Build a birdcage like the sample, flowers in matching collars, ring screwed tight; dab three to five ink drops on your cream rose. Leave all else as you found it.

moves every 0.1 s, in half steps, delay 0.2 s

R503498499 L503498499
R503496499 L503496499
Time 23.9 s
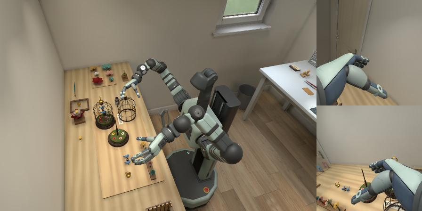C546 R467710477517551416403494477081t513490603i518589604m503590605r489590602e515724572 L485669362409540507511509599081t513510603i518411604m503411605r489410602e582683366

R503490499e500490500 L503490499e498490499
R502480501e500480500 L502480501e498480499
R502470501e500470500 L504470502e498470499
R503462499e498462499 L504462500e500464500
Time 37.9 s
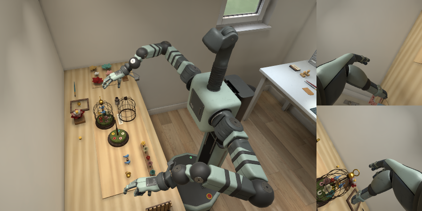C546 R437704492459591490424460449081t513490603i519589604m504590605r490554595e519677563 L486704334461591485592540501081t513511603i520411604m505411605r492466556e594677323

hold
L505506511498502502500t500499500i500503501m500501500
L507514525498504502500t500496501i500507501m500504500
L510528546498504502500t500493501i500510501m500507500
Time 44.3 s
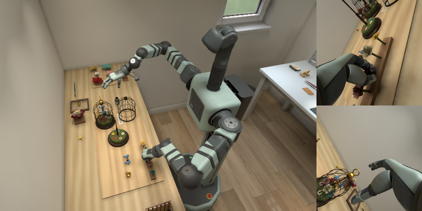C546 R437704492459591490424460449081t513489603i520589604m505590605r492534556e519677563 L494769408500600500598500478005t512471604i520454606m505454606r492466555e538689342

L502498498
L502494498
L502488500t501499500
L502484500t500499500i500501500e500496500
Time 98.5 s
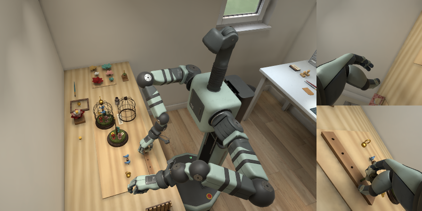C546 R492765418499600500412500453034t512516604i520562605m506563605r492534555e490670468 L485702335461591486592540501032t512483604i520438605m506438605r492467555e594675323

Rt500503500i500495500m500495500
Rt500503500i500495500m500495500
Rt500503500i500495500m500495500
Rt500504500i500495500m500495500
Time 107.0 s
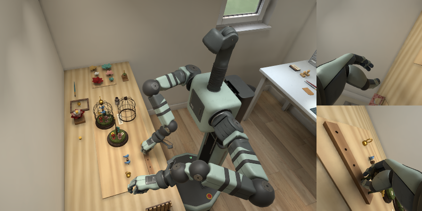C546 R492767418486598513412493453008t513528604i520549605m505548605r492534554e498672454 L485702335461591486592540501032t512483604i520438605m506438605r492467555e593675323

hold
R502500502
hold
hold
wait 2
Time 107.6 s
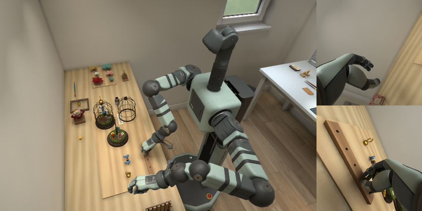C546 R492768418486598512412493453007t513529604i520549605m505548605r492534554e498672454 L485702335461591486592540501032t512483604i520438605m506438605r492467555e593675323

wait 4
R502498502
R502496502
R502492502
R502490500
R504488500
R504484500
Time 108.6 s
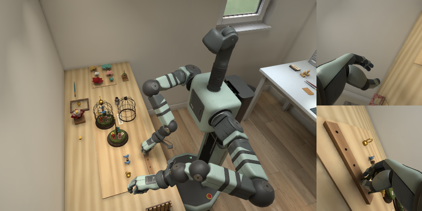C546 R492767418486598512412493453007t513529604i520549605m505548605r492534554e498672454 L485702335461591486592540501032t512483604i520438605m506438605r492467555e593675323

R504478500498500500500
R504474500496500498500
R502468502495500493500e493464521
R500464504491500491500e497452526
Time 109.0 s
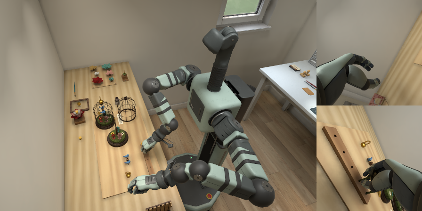C546 R493763418486598512412493453007t513528604i520549605m505548605r492534554e498669454 L485702335461591486592540501032t512483604i520438605m506438605r492467555e593675323

R500472504493500491500e495462526
R502482502495500493500
R502490502
hold
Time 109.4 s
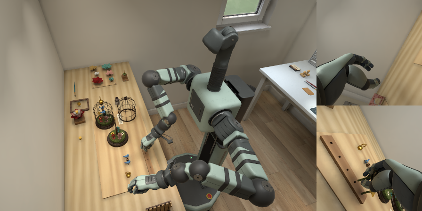C546 R493757418492599507412496453007t513528604i520549605m505548605r492534554e497661459 L485702335461591486592540500032t512483604i520438605m506438605r492467555e593675323

hold
R496498503500506500500
R487496508498512500500
R474494511498522500500
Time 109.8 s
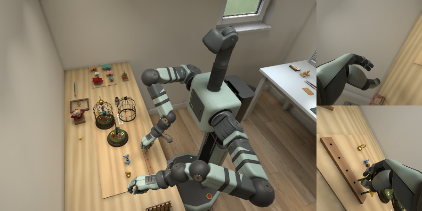C546 R493756418493600506411496454007t513528604i520549605m505548605r492534554e496660460 L485702335461591486592540501032t512483604i520438605m506438605r492467555e593675323

R464494516498532500500
R460492517498538500500
R459492521496538500500e509488495
R459492525496538501500e509486495
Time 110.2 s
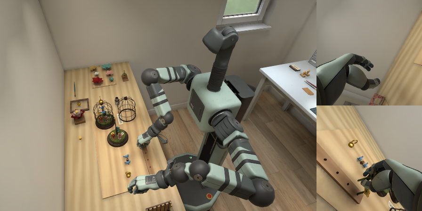C546 R486755420494600506404496471007t513528604i520549605m505548605r492534554e496660461 L485702335461591486592540501032t512483604i520438605m506438605r492467555e593675323

R458492529498540502500e500496502
R461492536498540500500e502492502
R463492540496540500500e503488504
R462492544496540500500
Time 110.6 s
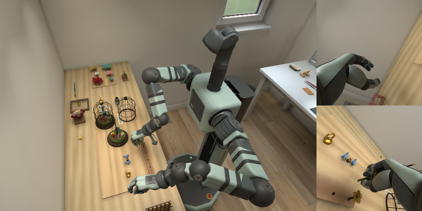C546 R477754425496600505400496501007t513528604i520549605m505548605r492534554e497658461 L486702335461591486592540501032t512483604i520438605m506438605r492467555e594675323

R464494546498540500500e495494511
R466494548498540500500e499490506
R464492548496538500500e494496513
R461488552496538500500e491494521
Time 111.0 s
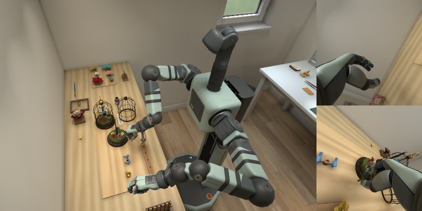C546 R469753434498600503405497531007t513528604i520549605m505548605r492534554e496656463 L485702335461591486592540501032t512483604i520438605m506438605r492467555e593675323

R459486557498538500500e498488514
R459488557498536500500
R462492550498532500500
R470506533498522500500
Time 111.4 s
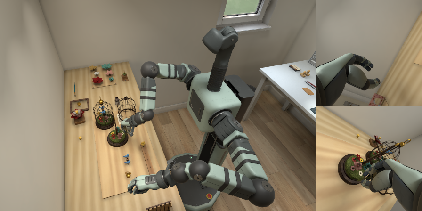C546 R460750445499600502418498557007t513528604i520549605m505548605r492534554e496654467 L485702335461591486592540501032t512483604i520438605m506438605r492467555e594675323

R480518516500510500500
R489520507500504500500
R496514501
hold
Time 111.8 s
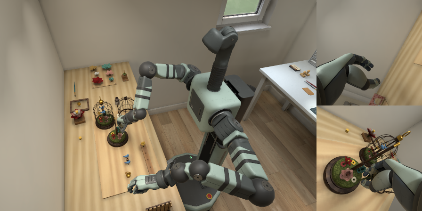C546 R454753451500600501427499568007t513528604i520549605m505548605r492534554e493656469 L485702335461591486592540501032t512483604i520438605m506438605r492467555e594675323

hold
hold
R498504500
R496508500
R498510502
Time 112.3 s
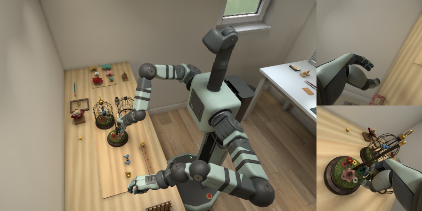C546 R454754450500600500427500568007t513528604i520549605m505548605r492534554e493657469 L485702335461591486592540501032t512483604i520438605m506438605r492467555e594675323

R500510504
R499510506
R499508508
R501506506
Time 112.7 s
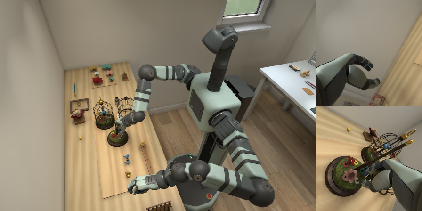C546 R453756450500600501427499568007t513528604i520549605m505548605r492534554e492659468 L485702335461591486592540501032t512483604i520438605m506438605r492467555e594675323

R502504502
R502502502
hold
hold
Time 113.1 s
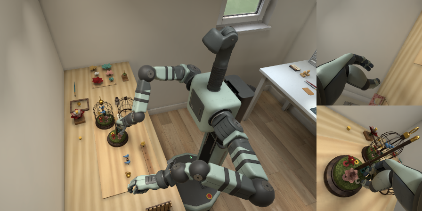C546 R453758451500600500427500568007t513529604i520549605m505548605r492534554e492660468 L485702335461591486592540501032t512483604i520438605m506438605r492467555e594675323

R502500502
R502504500
R502508498
R502510498
R502510500
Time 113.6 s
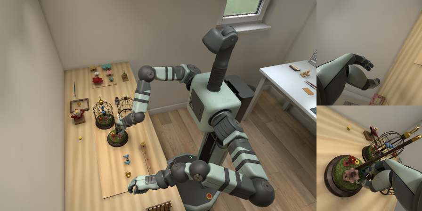C546 R453758451500600500427500568007t513529604i520549605m505548605r492534554e492661468 L485702335461591486592540501032t512483604i520438605m506438605r492467555e594675323

R502508500
hold
hold
hold
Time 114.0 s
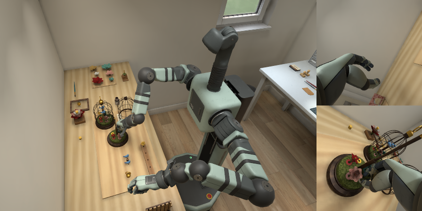C546 R453761450500600500427500568007t513528604i520549605m505548605r492534554e492663467 L485702335461591486592540501032t512483604i520438605m506438605r492467555e594675323

Rt500499500i500501500m500501500
Rt500496500i500505500m500505500
Rt500492500i500508500m500510500r500500501
Rt500492500i500509500m500510500
hold
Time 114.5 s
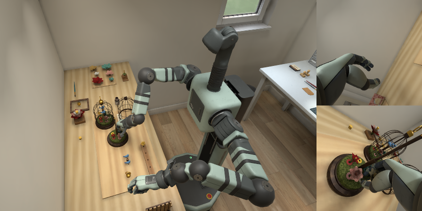C546 R453761450500600500427500568013t513526604i520552605m505551605r492534554e492663467 L485702335461591486592540501032t512483604i520438605m506438605r492467555e594675323

Ri500505501m501505501
Ri500504501
Ri500504501m501503501
Rt500497500i500507500m500506500
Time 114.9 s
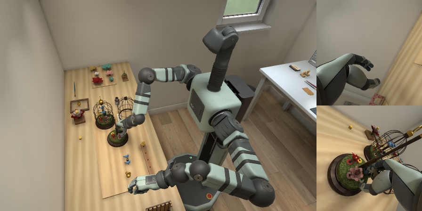C546 R453761450500600500427499568026t513520604i520558605m505559605r492534555e492663467 L486702335461591486592540501032t512483604i520438605m506438605r492467555e594675323

R500498504t500495501i500509500m500508500
R500494504i500509500
R500490504i500508500m500505500
R499488506t500499500
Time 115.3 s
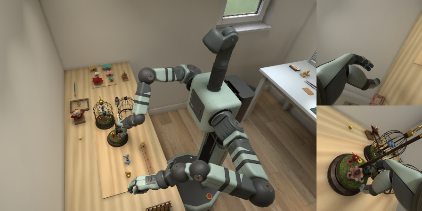C546 R453760450500600500427499568035t513516605i520563605m505564605r492534555e492663467 L486702335461591486592540501032t512483604i520438605m506438605r492467555e594675323

R500486504498500500500m500501500
R501486504i500502500m500497500
R502486502m500496500
R502482502
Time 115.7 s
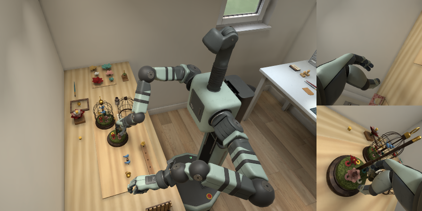C546 R453758450500600500427500568040t512515605i520567605m505568605r492534555e492661468 L485702335461591486592540501032t512483604i520438605m506438605r492467555e593675323

R502476502i500497500
R506466503t500501500m500499500
R510454503500496498500t500503500i500499500m500499500
R529458508501488490500t501508499i500498500m500496500r500500499
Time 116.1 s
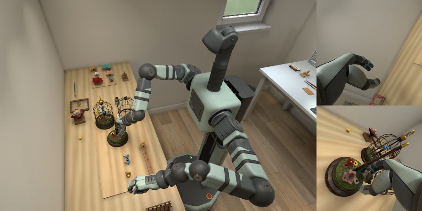C546 R453754450500600500427500568038t512515605i520567605m505564605r492534555e493658469 L485702335461591486592540500032t512483604i520438605m506438605r492467555e594675323

R561476512500478482500t500500499i500499500m500499500r500500501
R585490515499468476500t500497500i500498500m500501500
R591496515497462471500
R581498512497460473500
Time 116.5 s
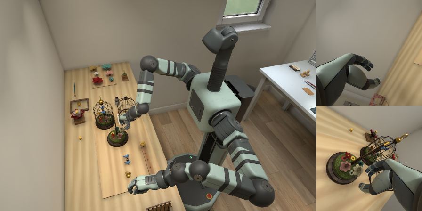C546 R462747451509600501419507559032t513518604i520565605m505562605r492534555e495649474 L485702335461591486592540501032t512483604i520438605m506438605r492467555e594675323

R566498506497458479500
R546500500496454485500e498492534
R529500494493452491500e494498535
R515500492493450495500
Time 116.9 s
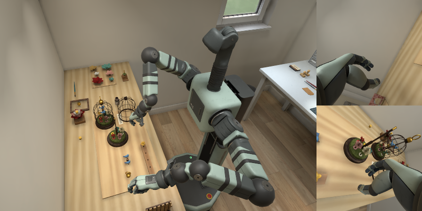C546 R479746453525597505407522531036t513515605i520564605m505563605r492534556e496643482 L485702335461591486592540501032t512483604i520438605m506438605r492467555e594675323

R507500491490450499500
R503500490490450499500
R501500490490448499500
R501502488488448499500
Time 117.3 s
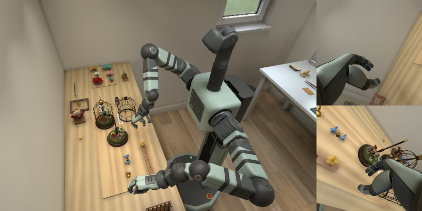C546 R481747451525596509404526493036t513515605i520564605m505563605r492534556e495642490 L485702335461591486592540501032t512483604i520438605m506438605r492467555e594675323

R503502488488448499500
R503500490490448501500
R503500490490448501500
R503500488488448499500e492528551
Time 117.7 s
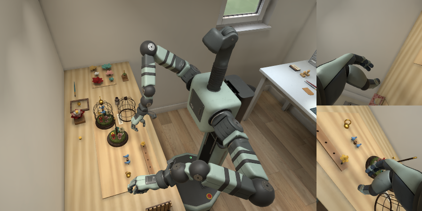C546 R481747448522597511414524455036t513515605i520564605m505564605r492534556e493644501 L485702335461591486592540501032t512483604i520438605m506438605r492467555e594675323

R503500490488448499500e492530547
R503500490490448501500e493526537
R503502490490448501500
R503502488490448501500
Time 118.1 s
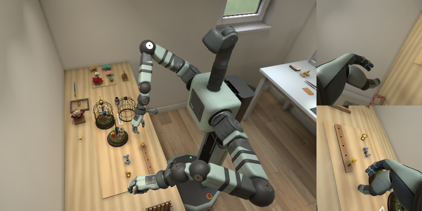C546 R482747445518598511439520424036t513515605i520564605m505564605r492534556e492648511 L485702335461591486592540501032t512483604i520438605m506438605r492467555e594675323

R504502486488450501500
R511502475487452504500
R521506458484456514500
R524506453484464518500
